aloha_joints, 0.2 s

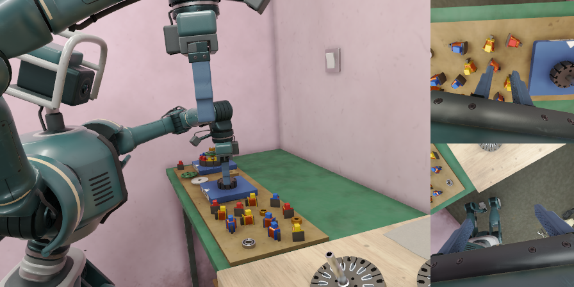R joints -15 143 42 78 -40 110 -155, 385 -298 410, 0 0 -100, 0 -100 0, 110. L joints 95 47 -82 110 -83 101 -117, 422 186 127, 0 1 -100, 2 100 1, 31. Torso joints 330. Base. Camera 389 -768 465, 1 97 -23, 99 -3 -10
[1.663, 0.817, -1.423, 1.921, -1.442, 1.756, -2.039, 0.28, -0.260, 2.500, 0.729, 1.363, -0.699, 1.928, -2.701, 1.00, 0.330, 0.000, 0.000, 0.000]

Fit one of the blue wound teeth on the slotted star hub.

[1.638, 0.676, -1.456, 1.904, -1.473, 1.703, -1.922, 0.28, -0.259, 2.500, 0.730, 1.362, -0.698, 1.929, -2.702, 1.00, 0.330, 0.000, 0.000, 0.000]
